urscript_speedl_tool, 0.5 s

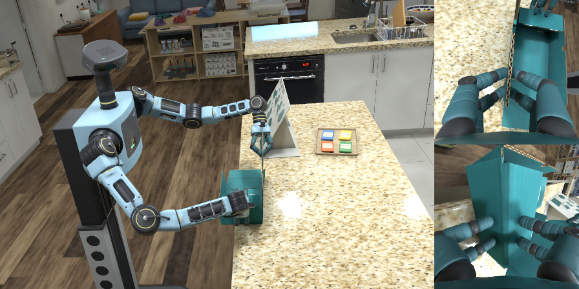R -4 989 1339, 6 66 75, 5 -75 66, 32, tips 19 -25 111, 19 23 111, -19 23 111, -19 -25 112. L 102 898 1585, -2 77 -64, -100 -7 -5, 0, tips 18 9 127, 19 -4 124, -19 -6 126, -19 6 126. Base. Camera 1969, -5 46 88, 99 10 0

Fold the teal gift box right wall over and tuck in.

speedl(in_tool([0.000, 0.000, -0.007, -0.35, 0.00, 0.00]), a=5) # right
rq_move(206) # right
set_thumb([0.000, 0.010, -0.006]) # right
set_index([0.000, -0.009, -0.007]) # right
set_middle([0.000, -0.009, -0.005]) # right
set_ring([0.000, 0.010, -0.007]) # right
speedl(in_tool([0.000, 0.000, 0.000, 0.00, 0.00, 0.00]), a=5) # left
rq_move(255) # left
set_thumb([0.000, 0.000, 0.000]) # left
set_index([0.000, 0.000, 0.000]) # left
set_middle([0.000, 0.000, 0.000]) # left
set_ring([0.000, 0.000, 0.000]) # left
set_base([0.000, 0.000, 0.000])
